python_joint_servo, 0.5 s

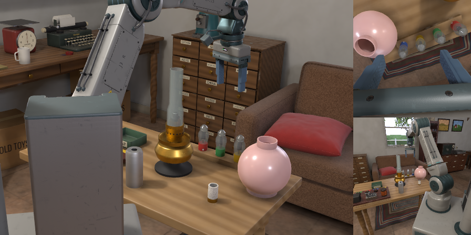R joints 36 29 -22 75 10 74 9, 427 -445 1087, 3 -7 -100, 91 40 0, 81. Torso joints 483. Base. Camera -781 -8 1460, 91 -21 -36, -21 -98 3
arm.servo_j([0.625, 0.511, -0.388, 1.309, 0.181, 1.284, 0.149])
arm.gripper.move(0.081)
torso.move(0.483)
base.move(0.000, 0.000, 0.000)

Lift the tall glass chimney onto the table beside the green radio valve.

arm.servo_j([0.443, 0.431, -0.374, 1.263, 0.144, 1.447, 0.383])
arm.gripper.move(0.077)
